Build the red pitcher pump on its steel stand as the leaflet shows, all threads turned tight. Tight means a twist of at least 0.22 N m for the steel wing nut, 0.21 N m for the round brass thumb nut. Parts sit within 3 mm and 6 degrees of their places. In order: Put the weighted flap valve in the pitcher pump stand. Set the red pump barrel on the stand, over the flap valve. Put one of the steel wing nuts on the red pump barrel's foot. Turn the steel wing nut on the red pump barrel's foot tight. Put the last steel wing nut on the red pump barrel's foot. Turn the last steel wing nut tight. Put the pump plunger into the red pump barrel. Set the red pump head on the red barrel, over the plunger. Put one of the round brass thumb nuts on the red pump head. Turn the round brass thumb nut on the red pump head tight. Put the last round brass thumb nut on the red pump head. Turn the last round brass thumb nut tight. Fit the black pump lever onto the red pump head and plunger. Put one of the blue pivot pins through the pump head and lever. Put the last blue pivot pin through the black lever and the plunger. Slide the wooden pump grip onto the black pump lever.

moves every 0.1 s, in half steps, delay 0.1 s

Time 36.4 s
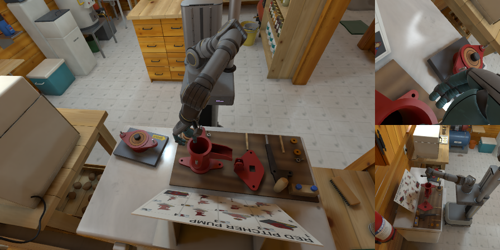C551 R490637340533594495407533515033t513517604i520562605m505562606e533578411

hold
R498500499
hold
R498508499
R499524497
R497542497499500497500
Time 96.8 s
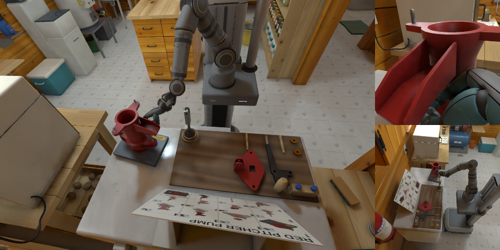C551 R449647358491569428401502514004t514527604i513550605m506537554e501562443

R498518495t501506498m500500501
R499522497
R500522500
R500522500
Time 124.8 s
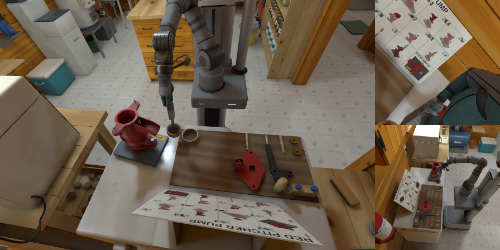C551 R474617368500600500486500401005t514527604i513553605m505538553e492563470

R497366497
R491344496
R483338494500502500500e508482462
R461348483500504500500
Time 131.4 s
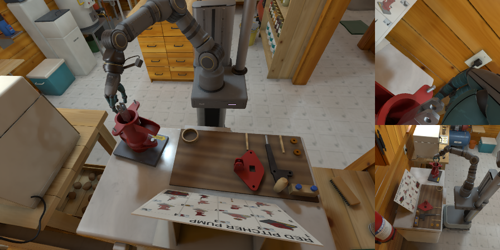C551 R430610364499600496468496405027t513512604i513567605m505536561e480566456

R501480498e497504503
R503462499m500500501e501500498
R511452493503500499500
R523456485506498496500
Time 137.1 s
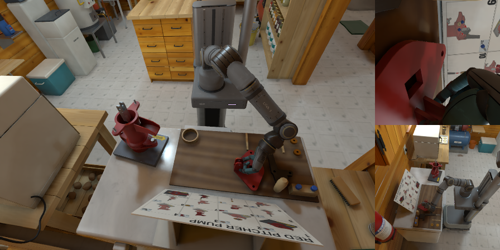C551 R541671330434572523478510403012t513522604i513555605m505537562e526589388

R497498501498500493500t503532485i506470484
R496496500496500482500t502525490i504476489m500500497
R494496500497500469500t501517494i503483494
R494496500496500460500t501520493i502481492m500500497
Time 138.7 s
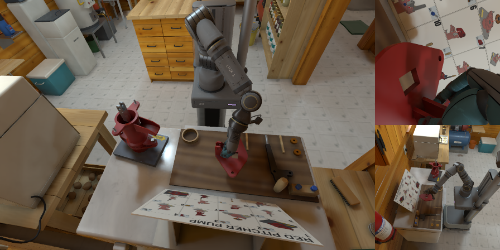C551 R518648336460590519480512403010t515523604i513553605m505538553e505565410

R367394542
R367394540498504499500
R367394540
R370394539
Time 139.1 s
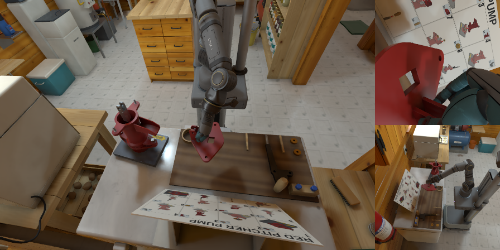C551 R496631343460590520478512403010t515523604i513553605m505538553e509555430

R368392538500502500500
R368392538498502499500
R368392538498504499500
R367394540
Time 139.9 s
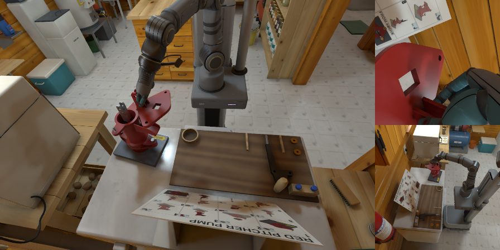C551 R452597356460590520475510404010t515523604i513553605m505538552e517553440

R362446542498504499500
R365466541
R381486537498504499500
R408506527
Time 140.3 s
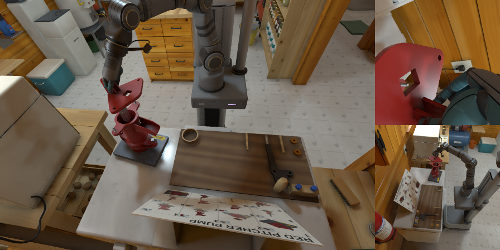C551 R430589363461590520473510404010t515523604i513553605m505538552e505555438

R442522517
R471538508e482504508
R490536503
R499524502
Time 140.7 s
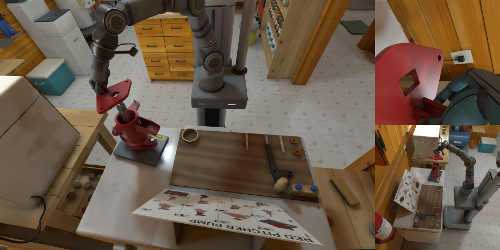C551 R419593366460590520473509404010t515523604i513553605m505538552e498557437

hold
Rt500539478
hold
hold
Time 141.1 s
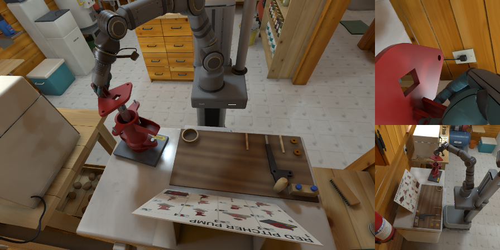C551 R419596367460589520473509404010t514523604i513553605m505538552e498556438

R503498497504500501500
R501502496507498505500
R502506494510498508500
R501506496509498510500
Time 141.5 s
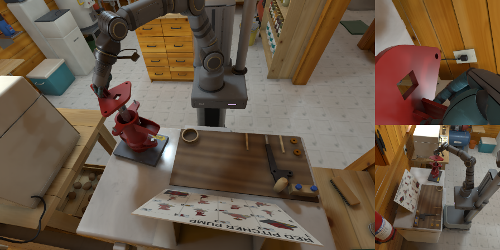C551 R419596366458588522473511404011t512523604i513553605m505538552e498556438

R501504498
hold
hold
hold
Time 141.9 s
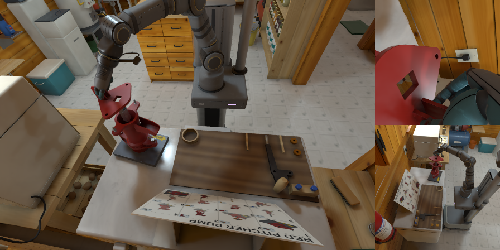C551 R419598366454586525473513405011t512523604i513553605m505538552e498556437

hold
R504500500497510501500
R504506501495516502500
R504512500495516502500
R504516500
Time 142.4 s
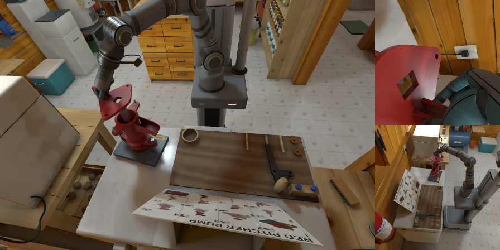C551 R419599366455585526468511406011t512523604i513553605m505538552e499556437

R503518499
R502522501
R502528501
R503536499501500498500
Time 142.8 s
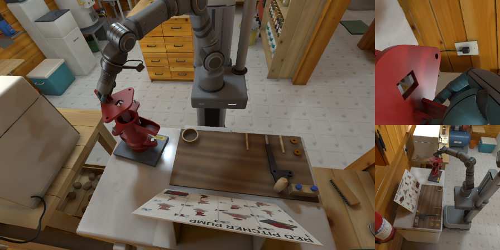C551 R419603366455585526465510407011t512523604i513553605m505538552e500556437

R503542499
R503540499
R503526499
Rt504539478
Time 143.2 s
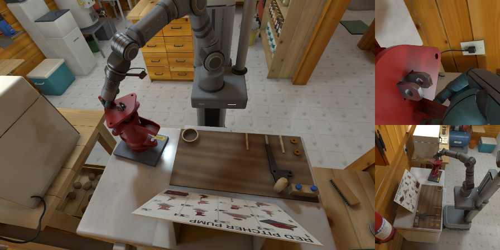C551 R419610366455585527465511407011t512523604i513553605m505538552e499556437

hold
R500496500
hold
hold
hold
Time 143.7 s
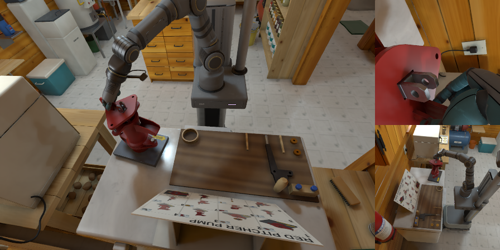C551 R419611366455585527465511407011t512523604i513553605m505538552e499556436

R503500499
R503506499499500502500
R503510499
R503512499
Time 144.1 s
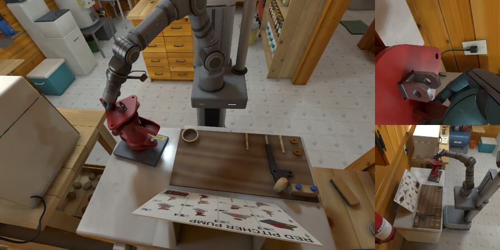C551 R419612366454585527465511407011t512523604i513553605m505538552e499556436

R503514499
R503516499
R501518498
R501518498
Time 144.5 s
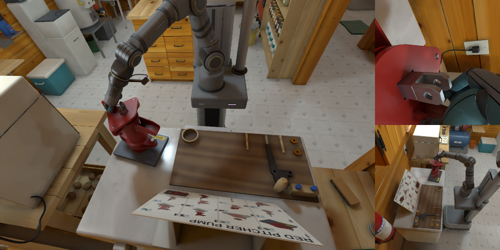C551 R419615366454585527465510407011t512523604i513553605m505538552e499556436

hold
R502504501
hold
hold
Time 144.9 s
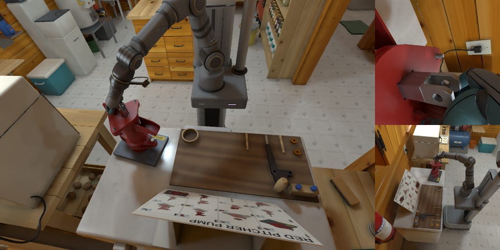C551 R419618366454585527465510407011t512523604i513553605m505538552e499556436

hold
R500502500500500500500t503532485i505472486
Rt500512497i501490497
Rt500499500i500501500m500500501
Rt500499500m500500501
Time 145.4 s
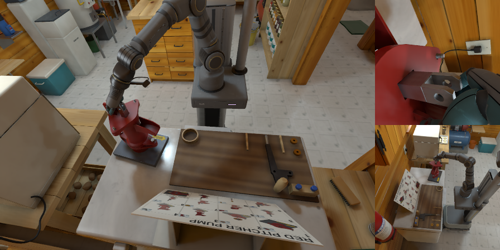C551 R419618366453584527465510407012t512522604i513554605m505538552e499556436

Rt500499500i501501500
Rt500498500i501501500
Rt500494499i500505500m500500501
Rt501490499i500511500m500500502
Ri499509500m500499505
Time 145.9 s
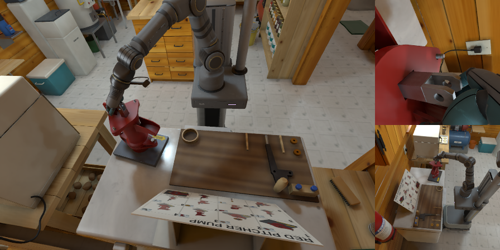C551 R419618366454585527465510407017t512518604i514557605m505538553e499556436

Rt500497500i499504500m500498509
R498498499t500501501m500499508
R503492497m500500506
R510482495m500501507
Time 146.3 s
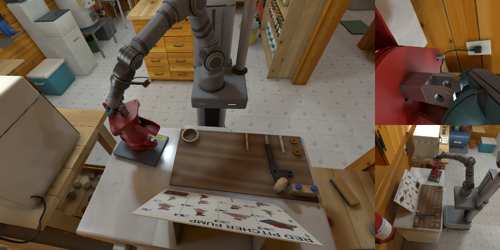C551 R420618366454584527465510407027t513511604i512565605m505536560e499556436

R513466494t500501500m500501506
R517452494m500500501
R515442493
R517434494
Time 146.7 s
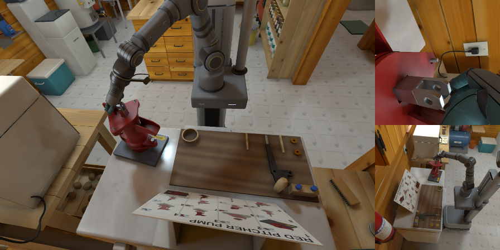C551 R422613366454585527465510407025t513513604i512565605m505537566e501556436

R522424493501498498500m500500498
R532420495501494498500
R550436493500488496500m500500498
R571460493501482492500
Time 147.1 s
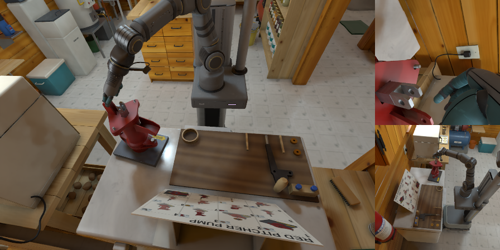C551 R425602365454585526466510407025t513513604i512565605m505537564e504555437

R600498489502476490500
R627528486505470487500
R649550486503466486500
R658560485504464484500
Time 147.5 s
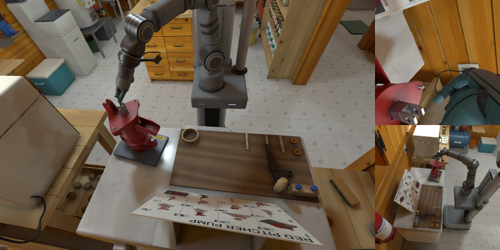C551 R440599363455587521478512403025t513513604i512565605m505537562e513553440

R662564484504462482500e579504523
R664566485504462482500
R664568485504460482500
R665568483504460482500
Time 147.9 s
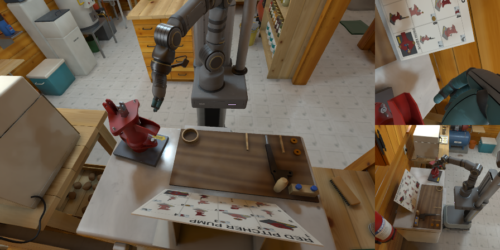C551 R467609360459590514501516401025t513513604i512565605m505537562e527553444

R663566482504460482500
R663566482504462482500
R665566483504462482500e505500510
R665566483504462482500e494498500
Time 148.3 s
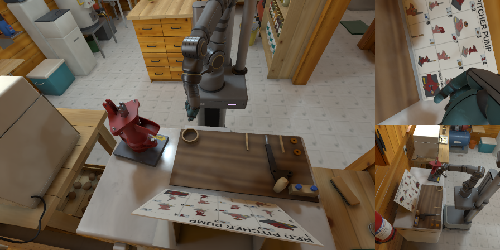C551 R495620357465593507524517404025t513513604i512565605m505537562e532554448

R665568483504460482500e481496488
R663568482504460482500e465494474
R663566482504460482500
R663566482504460482500
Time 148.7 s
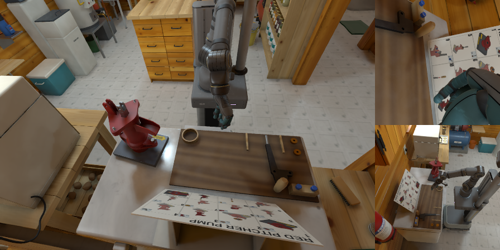C551 R522631354472596503546516413025t513513604i512565605m505537562e530554447

R663564482503460482500
R664562479501462479500
R667564477501462479500
R669566478503460480500
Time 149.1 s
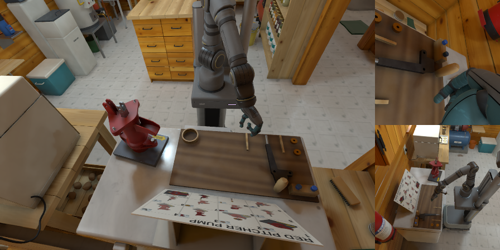C551 R549642352480598500566513426025t513513604i512565605m505537562e517554434

R668570480504460482500
R665570481504460482500
R661570482502462484500
R650566482502464484500
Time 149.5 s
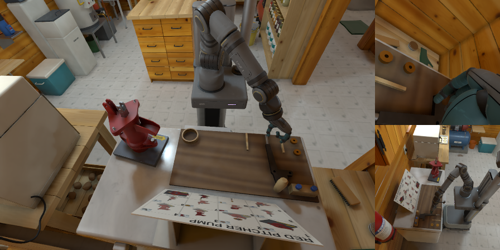C551 R577653349491600500582507443025t513513604i512565605m505537562e514563411

R623554486500472487500
R590540489502480490500
R552524492500488494500
hold
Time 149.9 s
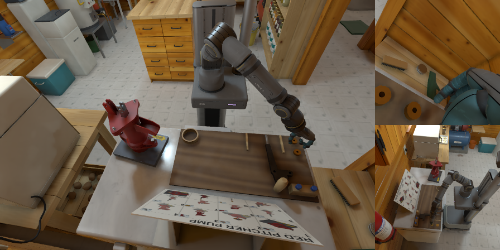C551 R600663347498600500591502459025t513513604i512565605m505537562e522576396

hold
hold
hold
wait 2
R496498500
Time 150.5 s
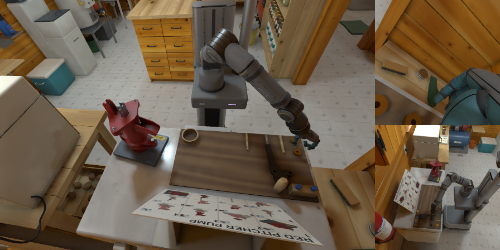C551 R603664346500600500592500461025t513513604i512565605m505537562e523579394

hold
hold
R496498499
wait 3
R498516499
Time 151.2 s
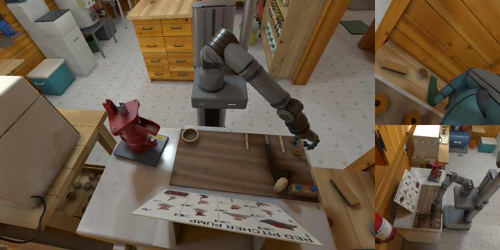C551 R603664346500600500592500461025t513513604i512565605m505537562e523578394

R497534497
R497548497
R496552499
R497544501
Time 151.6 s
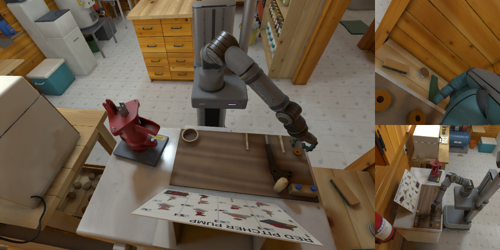C551 R602668345500600500592500461025t513513604i512565605m505537562e523581393

R497534501
R498520499
hold
hold
